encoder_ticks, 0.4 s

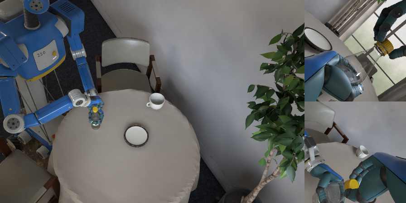R joints 41 38 -48 114 61 -65 -3, 466 15 938, -1 6 -100, 34 94 5, 24, tips 15 27 125, 22 64 126, 4 66 125. L joints -6 17 -34 92 -18 11 121, 473 -17 836, 26 -96 0, -96 -26 7, 6, tips 15 -35 120, 20 -60 121, 5 -52 115. Torso joints 656. Base. Camera 1209 -778 2402, -27 56 -78, 81 58 13
2511,2484,1504,3347,2746,1313,2015,24,15,27,125,22,64,126,4,66,125,1975,2239,1658,3095,1839,2179,3429,6,15,-35,120,20,-60,121,5,-52,115,656,0,0,2048

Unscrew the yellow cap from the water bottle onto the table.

2511,2484,1503,3346,2746,1312,2015,9,16,42,121,21,54,122,5,61,124,2041,2319,1597,3082,1868,2209,3486,0,22,-71,101,20,-39,114,5,-48,113,656,0,0,2048
